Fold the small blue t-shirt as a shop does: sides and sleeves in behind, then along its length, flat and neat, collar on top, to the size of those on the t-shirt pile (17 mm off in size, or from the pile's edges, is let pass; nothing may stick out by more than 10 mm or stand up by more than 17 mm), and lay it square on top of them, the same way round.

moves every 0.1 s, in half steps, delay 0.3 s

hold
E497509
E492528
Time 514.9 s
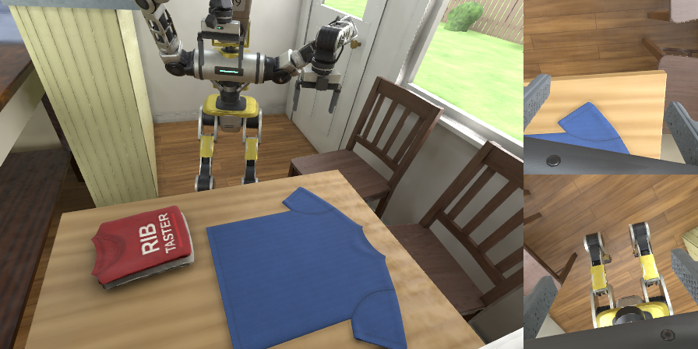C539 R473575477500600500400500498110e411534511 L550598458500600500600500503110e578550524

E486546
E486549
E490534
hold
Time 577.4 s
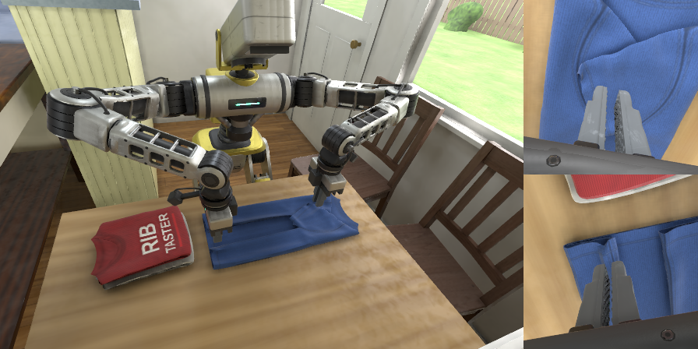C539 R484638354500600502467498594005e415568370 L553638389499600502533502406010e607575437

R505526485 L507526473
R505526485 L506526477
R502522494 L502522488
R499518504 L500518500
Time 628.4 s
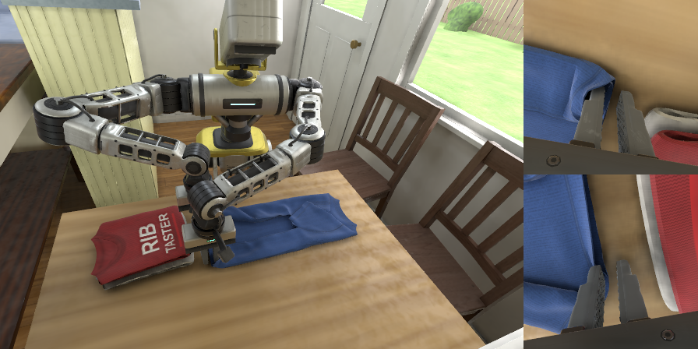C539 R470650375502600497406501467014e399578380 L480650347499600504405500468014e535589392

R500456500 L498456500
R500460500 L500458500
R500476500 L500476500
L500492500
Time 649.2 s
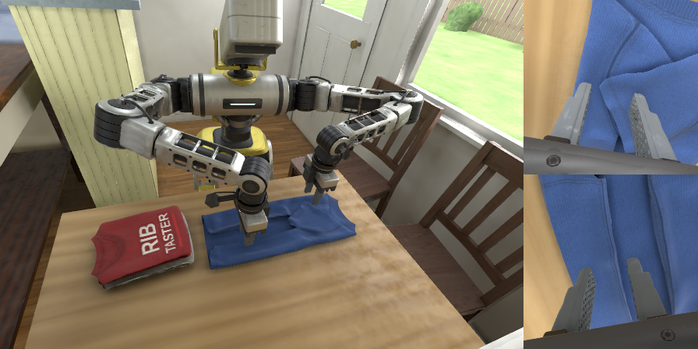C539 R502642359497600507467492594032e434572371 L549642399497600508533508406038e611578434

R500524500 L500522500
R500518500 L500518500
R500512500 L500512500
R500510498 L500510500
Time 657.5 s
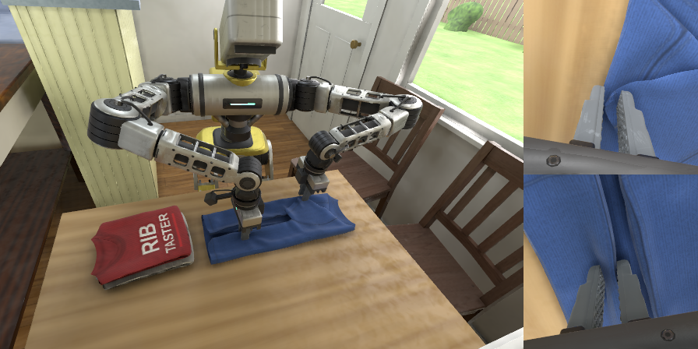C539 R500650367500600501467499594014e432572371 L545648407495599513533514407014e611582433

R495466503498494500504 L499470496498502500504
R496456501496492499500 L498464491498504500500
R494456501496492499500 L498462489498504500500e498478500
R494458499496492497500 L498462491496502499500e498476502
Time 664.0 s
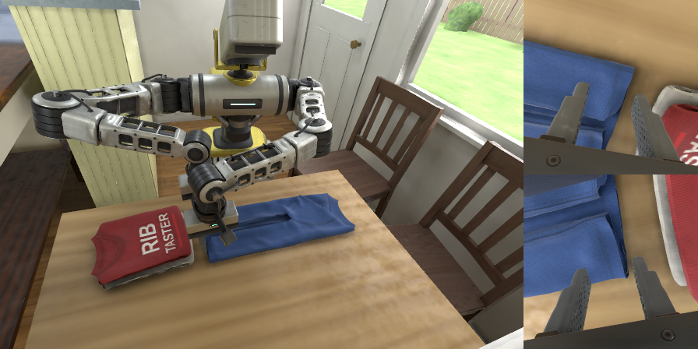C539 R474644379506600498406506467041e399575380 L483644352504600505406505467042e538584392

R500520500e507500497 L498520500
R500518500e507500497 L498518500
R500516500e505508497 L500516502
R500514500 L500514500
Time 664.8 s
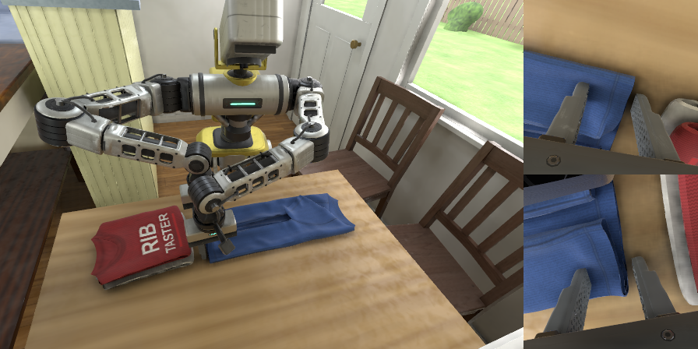C539 R473651379506600498406505467041e400578379 L482651352504600505406505467042e537587392

R500506500 L502506500
R502506500500500502493 L504506501502500502494
R504506501 L504506501
R504506501502500502495 L504506501500500500496
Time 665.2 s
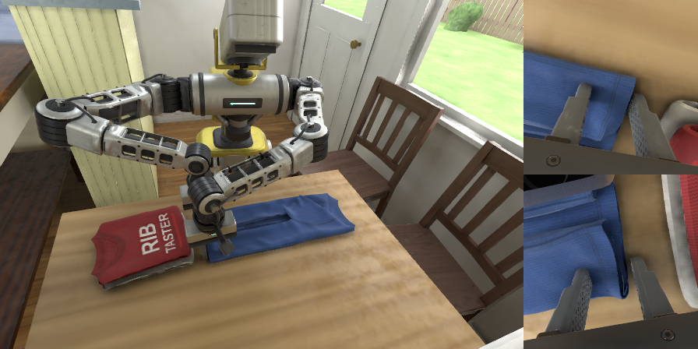C539 R474652379507600498406506467037e400579379 L482652352505600505406506467037e537588392

R504506503 L506506501500500500500
R502506502500500500495 L506506501500500500495
R504506503 L505506503
R504506501500500502496 L505508503500500500495
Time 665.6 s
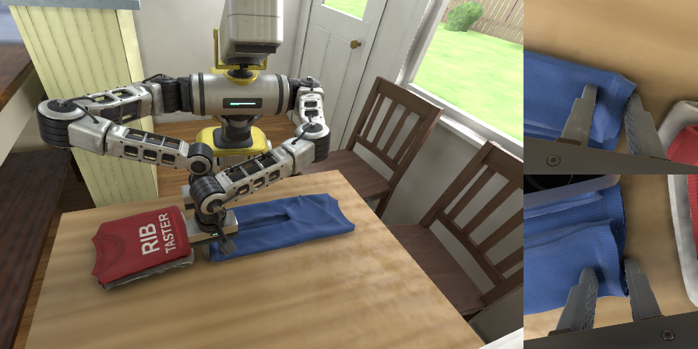C539 R475652379506600498406506467027e401579378 L483652352504600505406506467027e538588392

R504506501 L508506502
R504506503502500502495 L506506501502500500496
R504506503 L506508501
R504506503500500500496 L506508501502500500495
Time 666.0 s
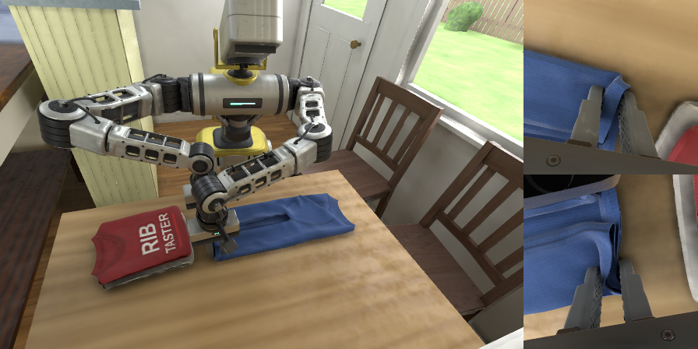C539 R475652379506600498406505467018e402579378 L484652353504600504406505467017e539587392

R504506503 L508506502
R504508503502500500496 L505508503500500500497
R505506503 L505508503
R505506503 L508508502
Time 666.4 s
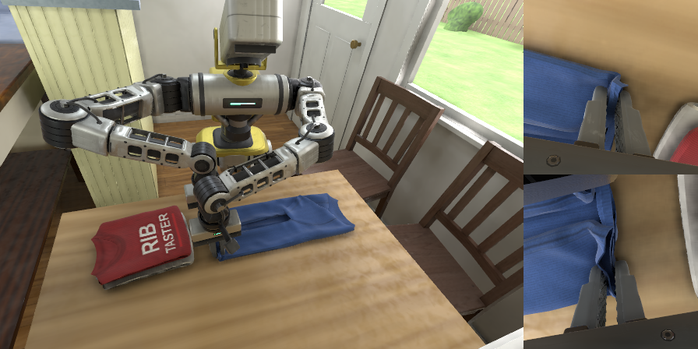C539 R476652380506600498406505467010e403579378 L485652353504600505406505468010e540587392

L508508502
R504508501 L508508502
R504508501500500500490
hold
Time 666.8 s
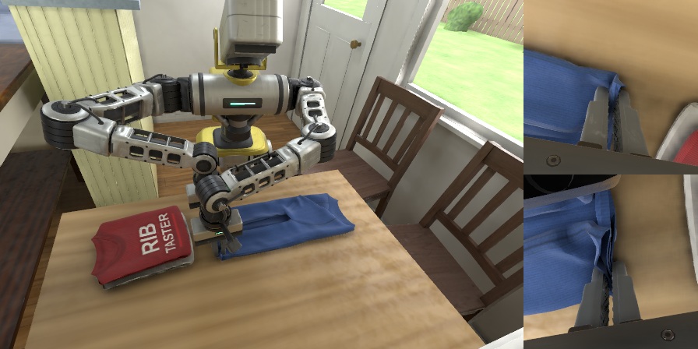C539 R477652380506600498406505467006e404579377 L485652353504600504406505468007e542587392

hold
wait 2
R504490503500500502500 L506490501500500502500
R505474503499500504500 L508474502499500506500
R509462504499500506500 L510462502498500508490
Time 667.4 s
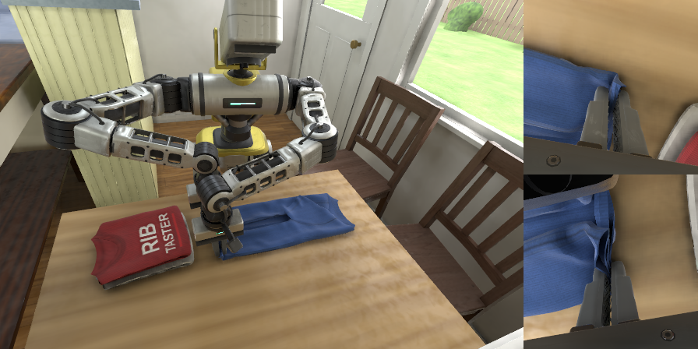C539 R478652380506600498406505467004e404579377 L486652354504600504406505468007e542587392

R509460504499500506500 L509460504499500506500
R514460503499500504500 L513458505499498506500
R518458504499500504500 L515458505499500506500
R521456506499500506500e529464498 L521456506499500506500
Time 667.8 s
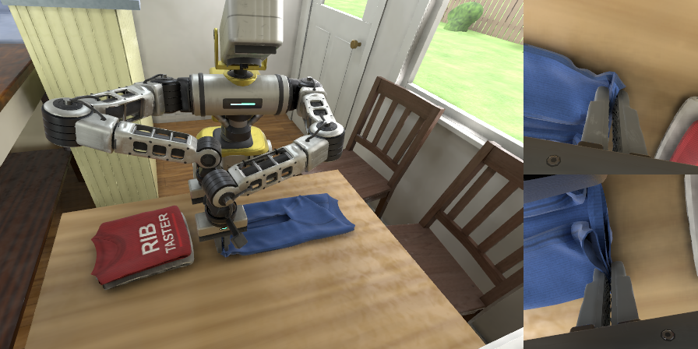C539 R479647380504600497406503467004e406576377 L487647354500600504405502468005e547585392

R523456509499500506500 L523456507499500506500e535474507
R527456510499500506500 L527456508499500506500e539472510
R531456510497500504500 L531456508497500505500
R534456511497500504500 L534456511498500508500
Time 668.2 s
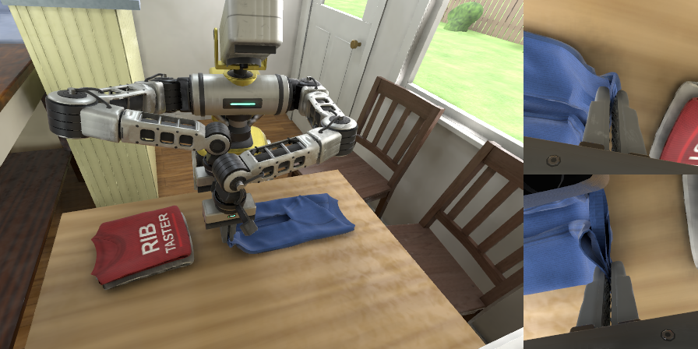C539 R482638381501600497406500467004e411570376 L491638355496600502406497467005e553581393

R536456512499500504500 L536456513498500508500
R538460512499500506500 L538460514499500506500
R540462512 L540462512499500506500
R544466515499500504500 L542466513499500506500
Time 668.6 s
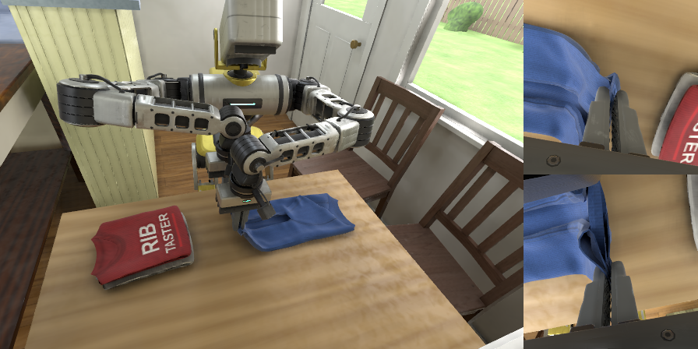C539 R489628384498600495406496467004e419563376 L497628357492600501406492467005e563576395

R544468515499500506500 L544468515497500505500
R546472515 L546472515497500505500e548488526
R546476515497500504500 L546476515499500506500e547490528
R544480515497500504500 L544480515499500506500
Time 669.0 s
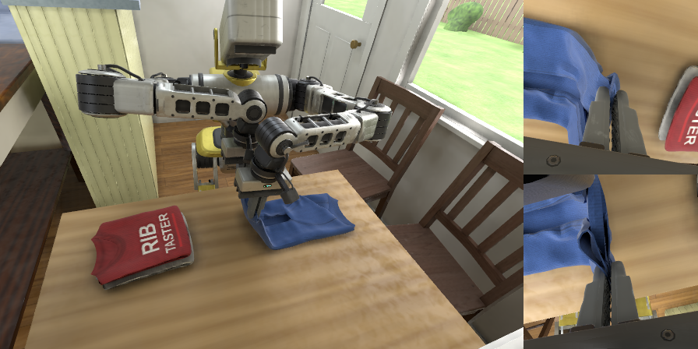C539 R497620386494600495406493467004e430558376 L506620360487599499406487467005e573573399

R542484515499500506500 L544482515499500506500
R542488513499500504500 L542486513499498506500
R542490513497500504500 L540490512499498506500
R538492514497500504500 L538494512499500506500
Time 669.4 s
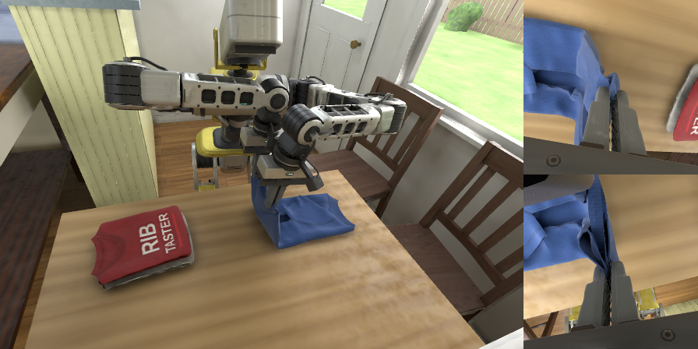C539 R507614390491599493406489468004e442555378 L515614363483598497407483468005e584572405

R536496513499500504500e545490517 L536496512499500506500
R533498511499500506500 L533498511498500508500
R529500508 L529500510497500505500
R517500506498500502500 L519502506499500504500
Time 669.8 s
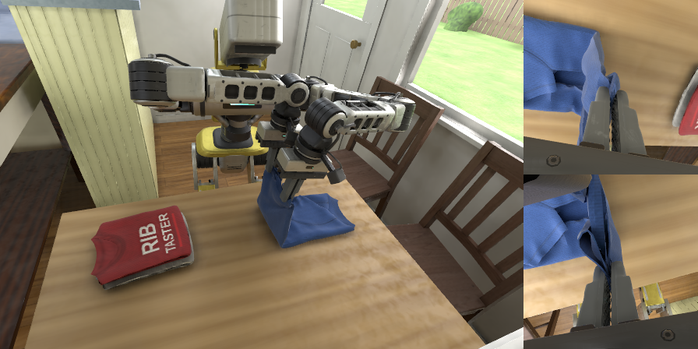C539 R516612393488599492406486468004e453553381 L524612366479598496408479467005e592573411

R506500501
R500500500500500500500 L500500500500500500500
hold
hold
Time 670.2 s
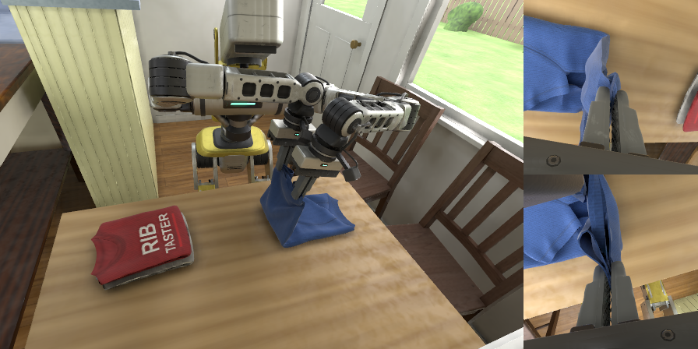C539 R522612395485598491407483468004e460552383 L530612368475597495409474467005e598575416

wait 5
R498500500 L498500500 B500500501
L496500497 B500500503
R498500498500502502500 L496500497 B500500505
R496500497 L495500497500502502500 B500500507
R494500499500502500500 L492500498500504502500 B500500510
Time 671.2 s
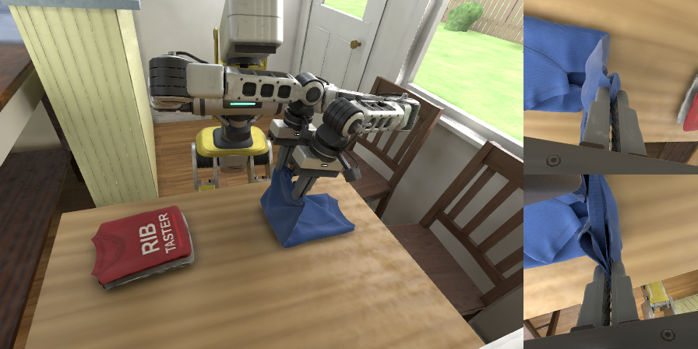C539 R522612395485598491407483468004e460552383 L530612368475597495409474467005e598575416

R493500496500502500500 L491500496500504500500 B500500512
R491500496500504500500 L487500495 B500500514
R489500495500506500500 L485500492500504500500 B500500515
R487500495500506500500 L482500491500506500500 B500500517
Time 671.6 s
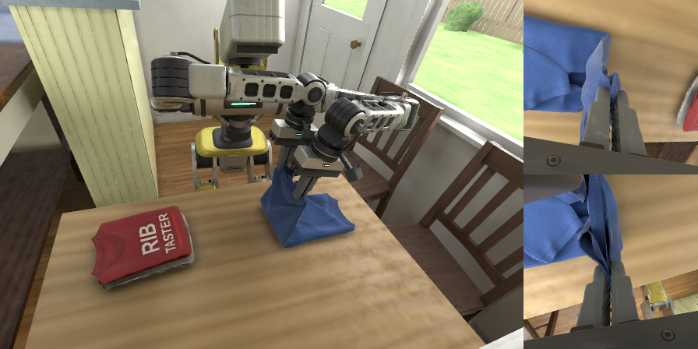C539 R523612395485598491407483467004e461552383 L531612368474596495409474467005e598575418

R486500492500506500500 L480500491500506500500e483492485 B500500519
R484500491500506500500 L478500490498506499500 B500500520
R482500491499506502500 L476498489498506501500 B500500521
R480500490499508502500 L473500487499508502500 B500500522
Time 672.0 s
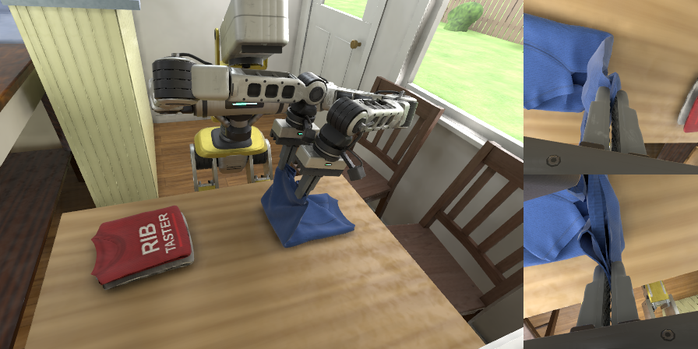C539 R524612395485598491407483466004e463552381 L532612369475597495410474465005e598575420

R478500489500508500500 L470500488500508500500 B500500523
R476500490500508500500 L469500487500508500500 B500500523
R476500489500508500500 L469500486500508500500 B500500524
R476500489499510502500 L469500486500510500500 B500500524
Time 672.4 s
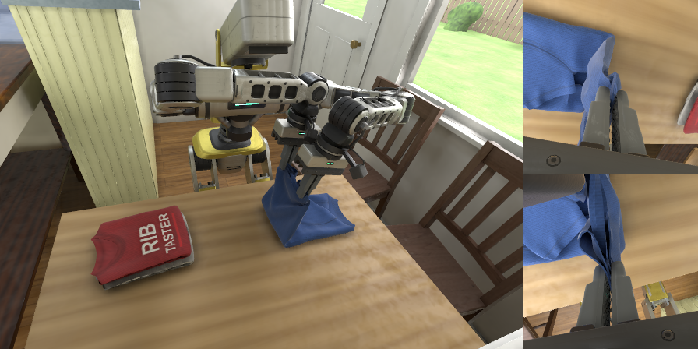C539 R524612396485598490408482465004e465552378 L534612369475596494410474464005e597574423

R477500488499510502500 L469500485499510502500 B500500524
R477500488500510500500 L468500484499510502500 B500500524
R477498488500510500500 L467500485500510500500e476492480 B500500523
R476500489500508500500 L467500485500508500500 B500500522
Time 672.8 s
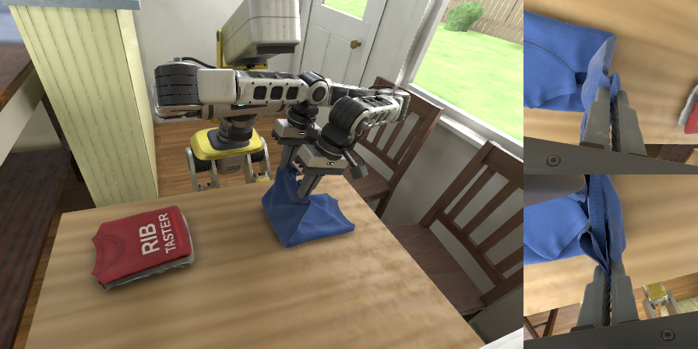C539 R525612396485598490408483465004e466552374 L534612370475597494410475464005e595574426

R477500489500508500500 L469500485500508500500 B500500521
R479500489500508500500 L471500487500508500500 B500500521
R479500489499508502500 L471500487499508502500 B500500519
R480500491499508502500e479492497 L473500487497508501500 B500500518
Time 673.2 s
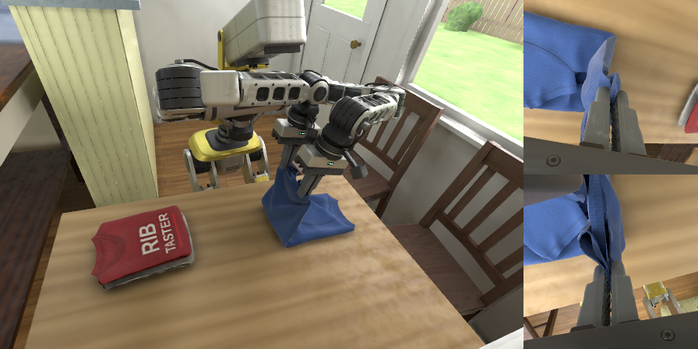C539 R524612396485598490408483465004e467552371 L534612370475597494410474464005e592573428

R480500491502508501500 L475500488500508500500 B500500516
R482500492502508501500 L476500490500508500500 B500500514
R484500492500506500500 L477500488500506500500 B500500512
R485500493499506502500 L480500490500506500500 B500500510
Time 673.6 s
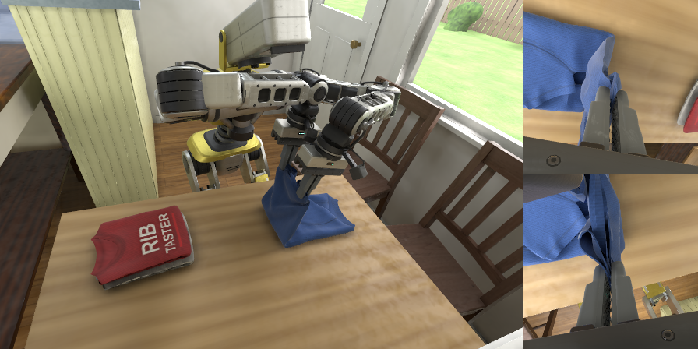C539 R524612396485598490408483465004e468551368 L533612369474596494410474465005e589573430

R488500493499506502500 L483500494 B500500508
R490500494500504500500 L486500496500504500500 B500500506
R491498496500502500500 L489500495 B500500504
R492498497500502500500 L492500495499502502500
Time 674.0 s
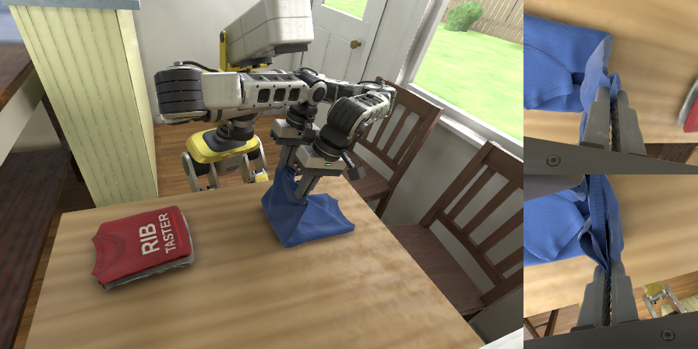C539 R523612395485598491407483466004e468551366 L532611369475597495410474466005e586573430

R495500497 L493500496499502502500
R497500498500502500500 L494500498500502500500
L494500498
hold
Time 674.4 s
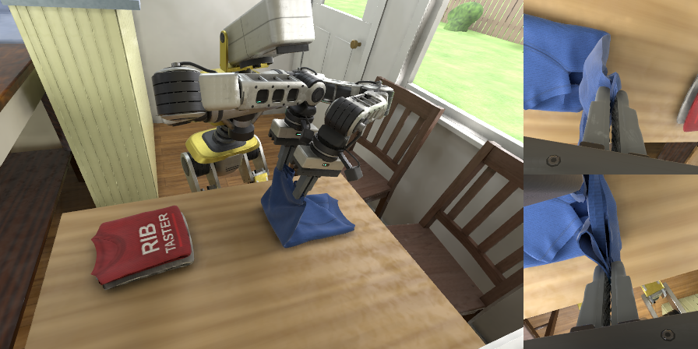C539 R522611395485598491407483468004e468551365 L531612368474597495409474467005e585573430

hold
hold
hold
R512502503 L512502503499500502500
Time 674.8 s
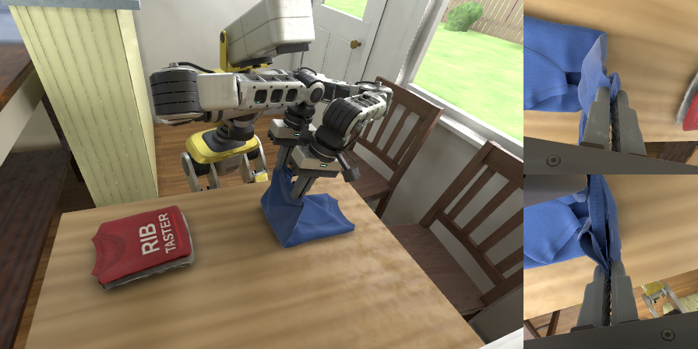C539 R522611394485598491407483468004e467551365 L530612368475597495409474467005e584573429

R523506508 L525506509498500503500
R531506511 L533506512498500506500
R533506512 L534504510498500506500
R536506511 L534506510499500504500
R537508513 L537510513499500504500
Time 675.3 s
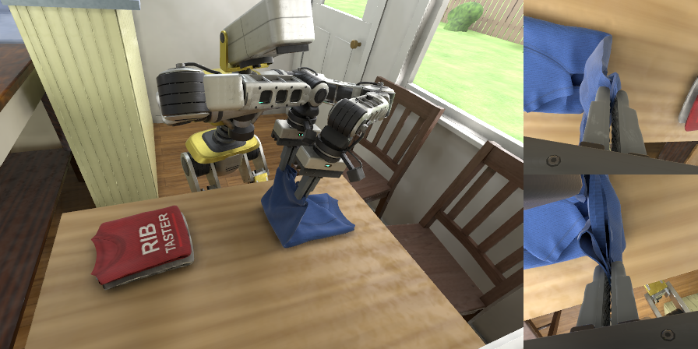C539 R525612396485598491407482468004e470551366 L533612369473596494409473468005e586574430

R537512513 L539512514499500504500
R539514514 L539512514498500503500
R542516513 L539514514498500503500e528508530
R542518513 L540518512498500506500
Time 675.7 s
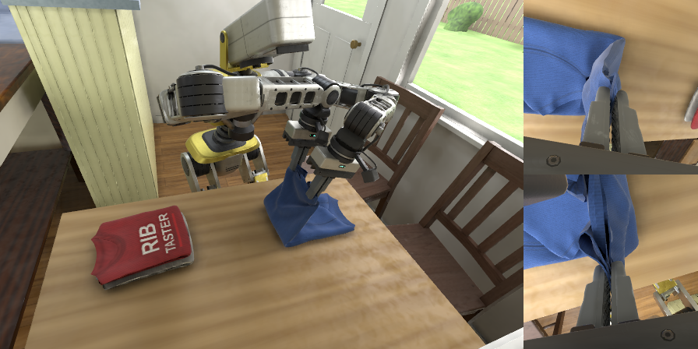C539 R533614398484598491407482468004e477553368 L541614372470595493411469468005e593577435

R539520514499500497500 L540520512498500506500
R539524514 L539524514499500504500
R537526513 L539526514498500503500
R537528513e533514519 L538528511498500503500
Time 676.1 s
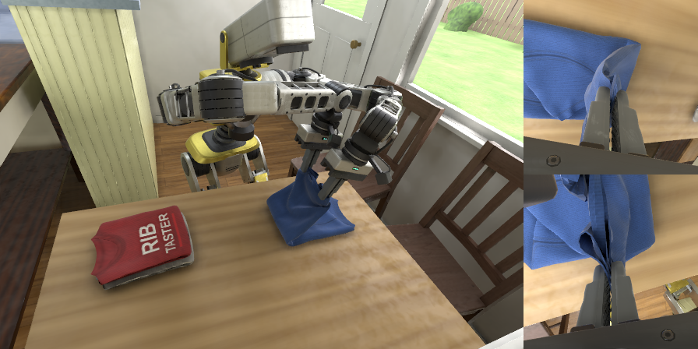C539 R541617401485598491407483468004e486555372 L550617374466594492412465468004e599580441

R536530511e530514520 L534530510499500504500
R529530510 L529530510499500504500
R517518507 L519520508
R506506502
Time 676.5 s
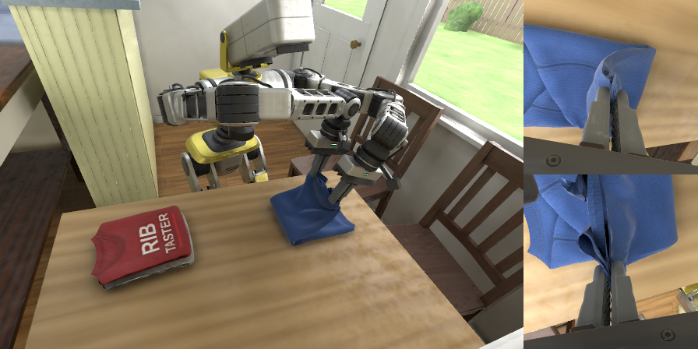C539 R550623404485599491407483468004e493558375 L558623377464593491413463469004e603585447

hold
hold
hold
hold
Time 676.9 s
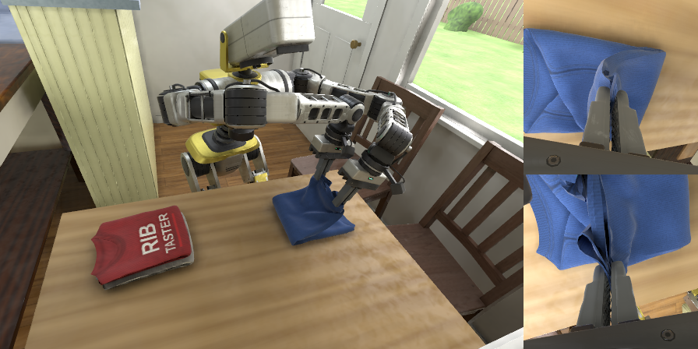C539 R553626405486599491407484468004e497561378 L561626378462592491413461469004e605588451

L500500500499500502500
hold
L500500500
hold
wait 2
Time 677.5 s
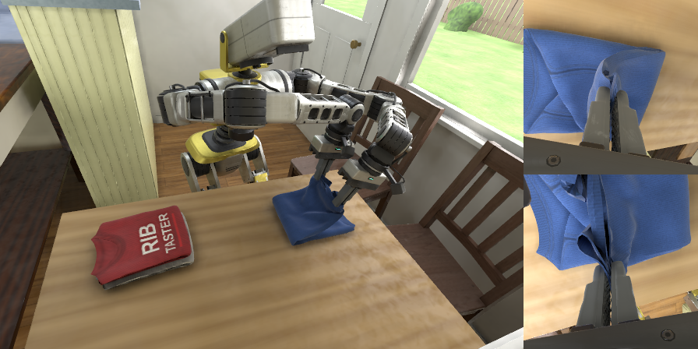C539 R553626405486599491407484468004e497561378 L561626378462592490413461469004e605588451

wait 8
R511514505 L511514502499500502500
R522528507 L522528507498500503500
R526536508 L528536509498498506500
R522534507 L523534505
R517534507501500498500 L518534505499500504500
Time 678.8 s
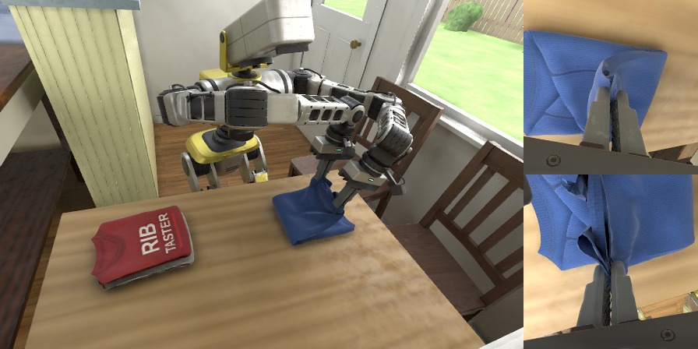C539 R554628405486599491407484468004e498562378 L562628379461592490414460469004e606588451

R516534505 L516534505498500503500e506514516
R514532504 L514532504497500505500e506512516
R512530503 L512530503
R511528502 L509528504499500504500
